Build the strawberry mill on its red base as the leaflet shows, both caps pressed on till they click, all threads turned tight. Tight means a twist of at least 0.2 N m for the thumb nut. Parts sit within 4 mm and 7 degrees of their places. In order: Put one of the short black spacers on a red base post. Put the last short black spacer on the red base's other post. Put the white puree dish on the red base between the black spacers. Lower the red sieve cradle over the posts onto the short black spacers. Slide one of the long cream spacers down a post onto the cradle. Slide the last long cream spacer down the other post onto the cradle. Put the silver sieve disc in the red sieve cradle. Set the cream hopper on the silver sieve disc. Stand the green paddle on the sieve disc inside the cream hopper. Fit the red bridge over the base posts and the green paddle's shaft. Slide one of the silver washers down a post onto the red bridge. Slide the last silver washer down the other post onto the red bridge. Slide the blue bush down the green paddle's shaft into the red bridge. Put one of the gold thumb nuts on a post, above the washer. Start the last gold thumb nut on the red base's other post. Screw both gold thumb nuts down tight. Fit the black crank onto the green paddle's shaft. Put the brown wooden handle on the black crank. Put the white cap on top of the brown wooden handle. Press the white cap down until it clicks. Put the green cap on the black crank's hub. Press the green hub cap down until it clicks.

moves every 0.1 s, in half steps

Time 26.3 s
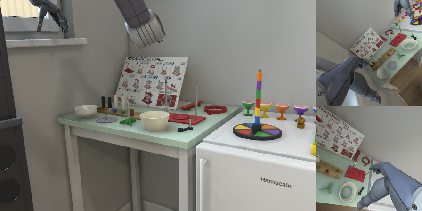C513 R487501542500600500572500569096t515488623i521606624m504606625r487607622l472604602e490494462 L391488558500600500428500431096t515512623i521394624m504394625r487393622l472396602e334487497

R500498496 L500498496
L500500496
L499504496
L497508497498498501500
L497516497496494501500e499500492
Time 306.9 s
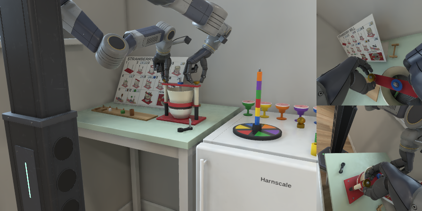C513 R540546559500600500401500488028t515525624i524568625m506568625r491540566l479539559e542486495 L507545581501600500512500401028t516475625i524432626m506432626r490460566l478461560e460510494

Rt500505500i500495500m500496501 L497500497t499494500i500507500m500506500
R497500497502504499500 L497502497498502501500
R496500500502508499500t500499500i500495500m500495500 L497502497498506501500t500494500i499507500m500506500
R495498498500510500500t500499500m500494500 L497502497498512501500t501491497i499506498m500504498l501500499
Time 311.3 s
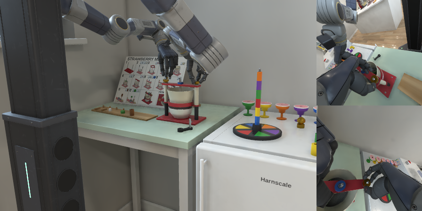C513 R540546559500600500591499541014t513530624i531557624m504559625r490543556l478542551e538513475 L507540580500600500459500591035t515478624i524429625m506428625r490460566l479461560e457491545

Ri489480490m501485492 L496496500
hold
hold
Rt514538482i501479492m500486493
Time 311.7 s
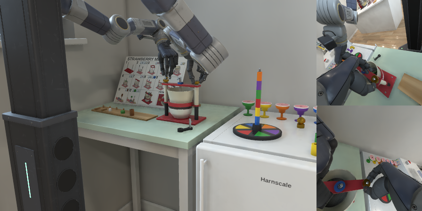C513 R540546559500600501591499541017t515528624i517563625m506559625r490543556l478542551e538513475 L507540580499600500459500591035t515478624i524429625m506428625r490460566l479461560e457491545

hold
hold
Rt511537482i498477490
L491500504
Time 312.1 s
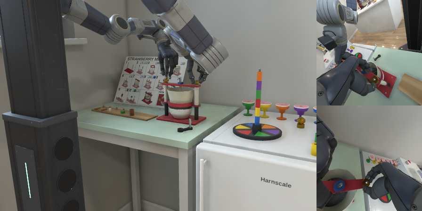C513 R540546559500600500591499541017t517529624i522563626m506559625r490543556l478542551e538513474 L507540580499600500459500591035t515478624i524429625m506428625r490460566l479461560e457491545

L491498504
Ri500478491
hold
hold
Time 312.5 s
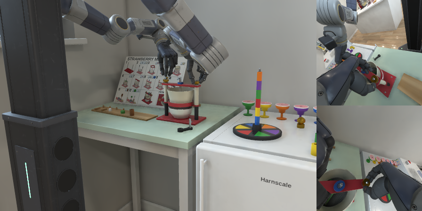C513 R540546559500600500591499541017t516529624i520563626m506559625r490543556l478542551e538513475 L507539581500600500459500591035t515478624i524429625m506428625r490460566l479461560e456491545

Rt510537483 L497512499
L498526501
L496530502
L496524502
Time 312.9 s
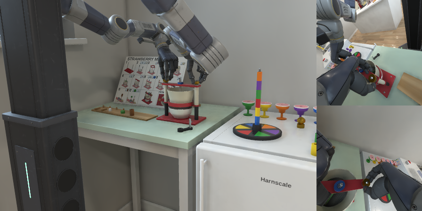C513 R540546559500600500591499541017t516529624i520563626m506559625r490543556l478542551e538513475 L507545581499600499459500591035t515478624i524429625m506428625r490460566l479461560e456491546

L496514500
Rt509537483i500477490m499487494 L496504500501500497500
hold
hold
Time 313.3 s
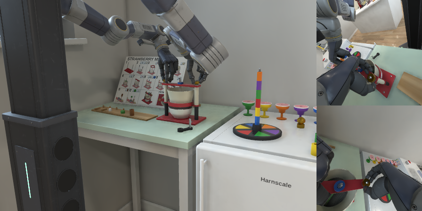C513 R540546559500600500591499541017t515529624i522563625m505559625r490543556l478542551e538513475 L507546581500600500459500591035t515478624i524429625m506428625r490460566l479461560e455492546

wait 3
L496498502
hold
L494498500
hold
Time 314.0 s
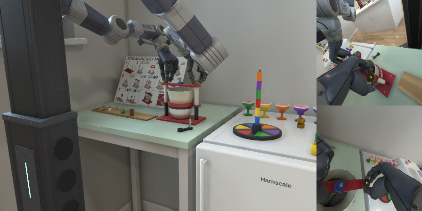C513 R540546559500600500591499540016t515529624i523563625m505558625r490543556l478542551e538513475 L507546581500600500459500591035t515478624i524429625m506428625r490460566l479461560e455491546

hold
R492498506500486500500t505520494i499488496m500494497 L496500500500496500500
R491498504500466500500t500499500i500499500m500499500 L496500500500490500500
R493498503498434501500t500499500i500501500m500502500e525502451 L496498500500476500500
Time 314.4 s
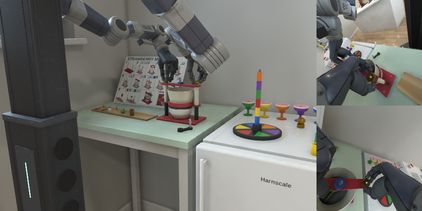C513 R540546559501600500588499547017t516528624i523563626m505558625r490543556l478542551e539514472 L507546581500600500457500590035t515478624i524429625m506428625r490460566l479461560e455493545

R492500501498406501500t500498500i500502500m500503500e534496436 L495498498500458500500
R491500499500396500500t500498499i500504499m500503499e536488435 L497498497500438500500e507552443
R495498498500402500500t499494500i500507500m500507500r500499502l500499501e534478451 L498498496500420500500
R498498496500438500500t499496500i500505500m501507499r500497503l500499503 L497498497500410500500
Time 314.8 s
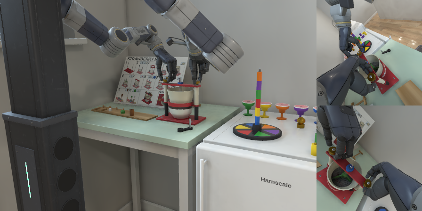C513 R539546560501600500530500595027t516524624i523568625m505565625r490543556l478541551e546511459 L507546581500600500420500560035t515478624i524429625m506428625r490460566l479461560e456504532

Rt499499500i500502500m502507500r500498506l500499503 L495498498500412500500
R497500499m501502500r500499504l501499506 L494498500500442500500
R497498499500500500500 L496498502
Rt500501500r500500502l501499504
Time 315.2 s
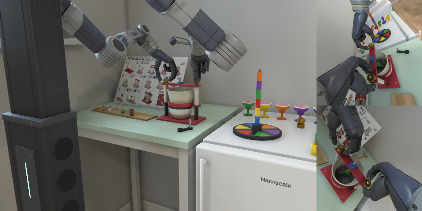C513 R540546559501600500521500598032t515523624i523570625m506570625r490540561l479540557e547511458 L507546581500600500402500521035t515478624i524429625m506428625r490460566l479461560e455512521

R498500501r500500502l500500502
Rr500500502l500500501
Rr500500502l500500501
Rr500500502 L498498496
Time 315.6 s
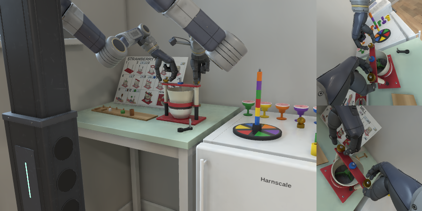C513 R540546559500600500521500598031t515524624i523570625m506570625r490540564l478539559e547511458 L507546581500600500402500521035t515478624i524429625m506428625r490460566l479461560e455512521

Rr500500502 L500498496
hold
hold
hold
Rt500504500i501496500m500495500 Lt500496500i500504500m500505500
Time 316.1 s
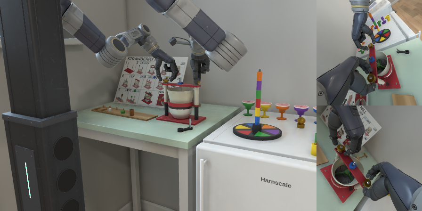C513 R540546559500600500521500598031t515524624i523570625m506570625r490540566l479539560e547511458 L507546581500600500402500522035t515478624i524429625m506428625r490460566l479461560e455511521

hold
Rt500504500i500496500m500495500 Lt500496500i500504500m500505500
Rt500504500i500495500m500495500 Lt500497500i500504500m500505500
Rt500504500m501500500 Lt500497500i500504500m500505500
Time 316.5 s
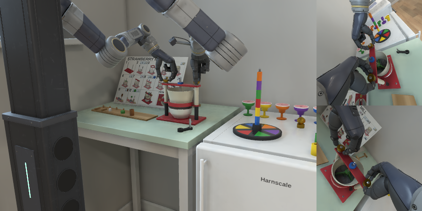C513 R540546559500600500521500598023t515527624i524565625m506565626r490540566l479539560e547511458 L507546581500600500402500522025t515474624i524434625m506434625r490460566l479461560e455511521

Rt500499500i500495500m500501500 Lt500501500i500504500m500505500
Rt501511497i499496499m500494498r500500499l500500499 Lt500502500i500504500m499500500
Rt502525491i498489496m499487494r500500497l500500497 Li500504500m500499500
Rt503527490i498488495m499486494l501500497 Li500505500
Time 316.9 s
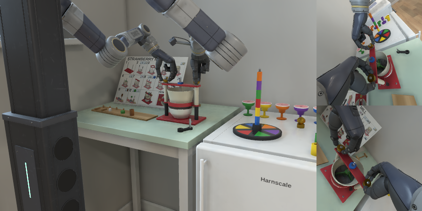C513 R540546559500600500521500598019t515529624i524563625m506564625r490540564l478539558e547511458 L508546581500600500402500522024t515476624i524438626m506436626r490460566l479461560e455511521

Ri498487496r500500497 Lt501490498i499504499m500506498r500500499l500500499
Rt502526491r500500497l501501498 Lt502479495i498508497m500511496r500500497l500500497
Ri498487495l501500498 Lt501482496m500509497l501500497
Rt502527490i497486495m500487495r500500497l500500498 Lt501481494i498509496m500509496r500500497
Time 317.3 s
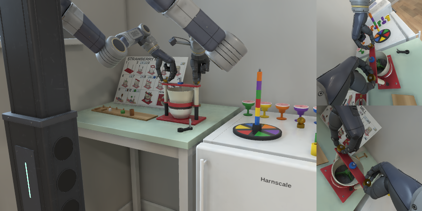C513 R540546559500600500521500598018t516530624i524563625m505563625r490540561l479540555e547511458 L507546581500600500402500522019t515472624i524439625m506438625r490460564l479461557e455511521

Rl500500498 Lt502478492i498512495m499511495r500500497l501499498
Rr500501497l500500498 Lt502476491m499512494l501499498
Rt502528489l500501498 Lt502476492m499512495r500500497l500500498
Rt502529489l500501498 Lr500500497l500500498
Rt502529488i498485494m500486494r499501498 Ll500500498
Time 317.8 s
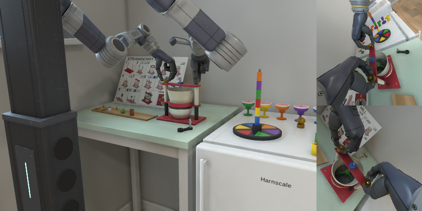C513 R540546559500600500521500598018t516530624i523563625m505563625r490541558l479541552e547511458 L507546581500600500402500522018t515472624i524439625m506438625r490460560l479460554e455512521

Rt502530488l500501499
Rt502531487i498484494r499501499l500501499 Lt501476492r500499498l500499498
R498500501m500485494r500502499
Rt502532486
Rt502534485i497483494m500484493 Lr499499499l500499499
Rt502536483i497482493m500483492
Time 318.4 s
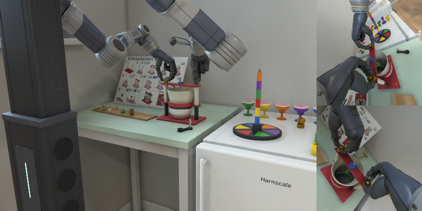C513 R540546559500600500521500598018t516530624i524562625m506563625r490543556l478542551e547511458 L507546580500600500402500521018t515472624i524439625m506438625r490459557l478458551e455512521

hold
R498500501501512502500 L496500502500512500500r500498499
R496500502501528502500 L496500500500528500500
R495500504500538500500 L494500500500536500500t501475491i498513495m500513494
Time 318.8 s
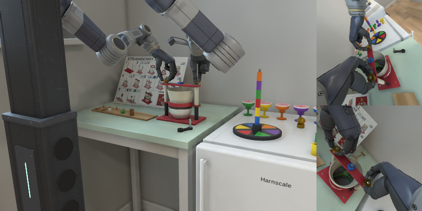C513 R540546559500600500534500594017t513530624i525561625m506563625r490543556l478542551e546512459 L507546580500600500406500535018t517472624i524439625m505438625r490457556l478458551e455510524

R495500504500538500500 L494500500499536498500t501471488i497515494m500514493
R496500502500526500500t506536484i496485494 L496500500499524498500t500468487i497516494m500516492
Re504496509 L496500500500510500500t499468486i497516494m500517492
Rt510536484 Le507494501
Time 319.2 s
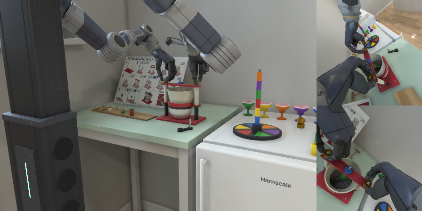C513 R539546560500600500548500588017t509530624i524560624m506564625r490543556l478542551e544513462 L507546580500600500412501548016t518470623i525440625m506438625r490457556l478458551e455508528

Lm499518491
Rt511536483
hold
Rt512536483
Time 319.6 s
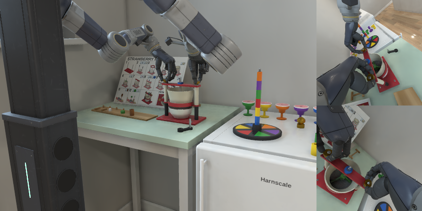C513 R539546560500600500548500588017t510530624i524560624m506564625r490543556l478542551e545513462 L507546580500600500412500548015t518470623i525441625m503438625r490457556l478458551e456507528

R498500501500504500500 L499498503500504500500t498469486
R496500502500514500500 L499498503500514500500
R497500503500524500500 L496500502502522499500
R497500503500526500500 L496498502502526499500t497469486m502518491
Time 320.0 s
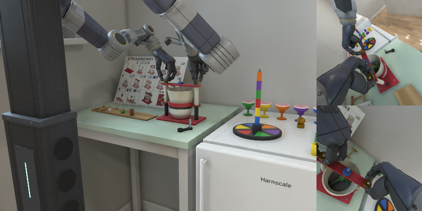C513 R539546560500600500556500583017t510530623i524560624m507564625r490543556l478542551e543513463 L507546580500600500417500556015t518469623i525441625m503438625r490457556l478458551e456506530

R498500501500522500500t514536483 L498498501500524500500
R498498501500514500500 Lt495470487m502519491
Rt517536483m498481491
L498498501
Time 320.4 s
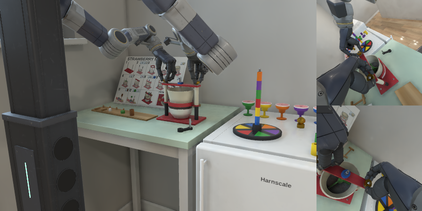C513 R539546560500600500564500577016t509530623i524560624m506564625r490543556l478542551e542514465 L507546580500600500423500564015t519469623i525441624m504438625r490457556l478458551e456504533

hold
Lt495474490i497512496m501517492
R499498503500508500500 Lt497489496i498505498m501507497
R499498503500516500500 Lt500501500i500499500m500499500
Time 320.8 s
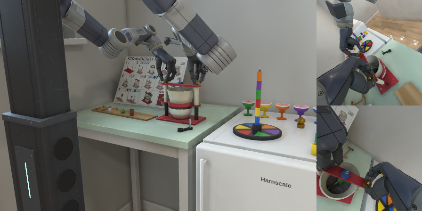C513 R539546560500600500567500575016t511530624i524560624m504563625r490543556l478542551e542514466 L507546580500600500423500564016t519470623i525441625m504437625r490457556l478458551e456504533

R499498503500518500500t515536483i497484494 Lt500502500i500498500m500498500
R499498503500520500500 Lt500503500i500498500m500497500
R499498503502514499500 Lt499503500i500497500m500497500
Lt497507500i500491500m501493500r500501504l500501503
